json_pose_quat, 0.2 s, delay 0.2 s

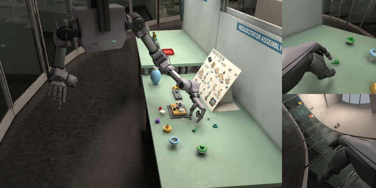R 450 -343 342, 69 -31 -65, 71 12 69, 96, tips 15 -12 123, 26 105 124, 5 106 125, -16 106 122, -40 102 103. L 469 425 56, 25 -56 -79, -88 -47 5, 19, tips 15 -23 124, 23 -70 125, 5 -44 74, -11 -40 66, -27 -37 60. Base. Camera 1561 -398 916, -82 35 -45, 40 92 -2
{"right": {"position": [0.450, -0.343, 0.342], "rotation": [0.388, 0.646, 0.641, 0.149], "gripper": 0.096, "thumb": [0.015, -0.012, 0.123], "index": [0.026, 0.105, 0.124], "middle": [0.005, 0.106, 0.125], "ring": [-0.016, 0.106, 0.122], "little": [-0.040, 0.102, 0.103]}, "left": {"position": [0.469, 0.425, 0.056], "rotation": [0.186, 0.817, -0.478, 0.263], "gripper": 0.019, "thumb": [0.015, -0.023, 0.124], "index": [0.023, -0.070, 0.125], "middle": [0.005, -0.044, 0.074], "ring": [-0.011, -0.040, 0.066], "little": [-0.027, -0.037, 0.060]}, "base": [0.000, 0.000, 0.000]}

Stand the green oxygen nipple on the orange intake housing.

{"right": {"rotation": [0.388, 0.645, 0.641, 0.150]}, "left": {"position": [0.492, 0.430, 0.038], "rotation": [0.211, 0.838, -0.406, 0.298], "gripper": 0.020, "thumb": [0.015, -0.022, 0.124], "index": [0.022, -0.071, 0.125], "middle": [0.005, -0.044, 0.075], "little": [-0.027, -0.038, 0.060]}}
